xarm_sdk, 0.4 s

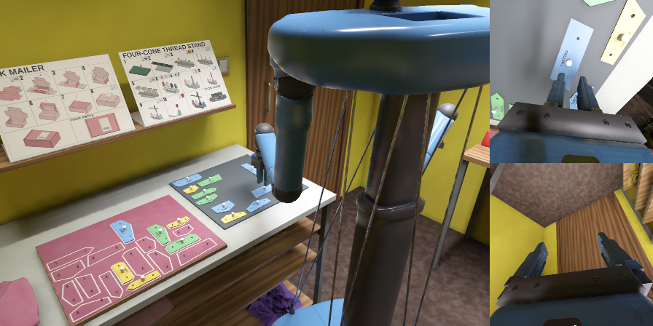R 341 -490 173, 57 0 -82, 0 100 0, 94. L 421 180 67, 0 0 -100, -84 -54 0, 26. Base. Camera -814 637 846, 85 -26 -46, -30 -95 -2
right.set_servo_cartesian([340.5, -490.0, 172.8, -179.8, 34.5, -179.8])
right.set_gripper_position(850)
left.set_servo_cartesian([420.8, 179.8, 67.0, 180.0, 0.4, -57.2])
left.set_gripper_position(234)
base.move(0.0, 0.0, 0.0)

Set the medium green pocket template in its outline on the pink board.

right.set_servo_cartesian([340.7, -490.1, 172.6, -179.8, 34.5, -179.9])
left.set_servo_cartesian([476.2, 83.4, 63.5, 179.8, 0.0, -57.3])
base.move(0.0, -0.1, 0.0)
